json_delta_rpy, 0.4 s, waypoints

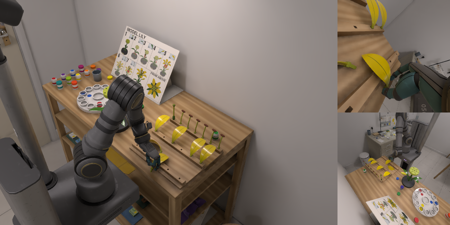R 302 -20 32, -17 -1 -99, 1 -100 1, 9, tips 18 21 105, 18 59 106, 5 26 72. Base. Camera -238 -669 1022, 54 55 -64, 71 -70 0

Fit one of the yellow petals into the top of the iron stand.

{"arm": {"position": {"x": -1.4, "y": -0.2, "z": -6.0}, "rotation": {"roll": 0.0, "pitch": -0.1, "yaw": 0.0}, "thumb": {"thumb_x": -0.7, "thumb_y": -0.2, "thumb_z": 0.0}, "index": {"index_x": 0.0, "index_y": -0.1, "index_z": 0.0}, "middle": {"middle_x": 0.0, "middle_y": 0.7, "middle_z": -4.5}}, "base": {"forward": 0.0, "left": -0.2, "turn_left": 0.0}}
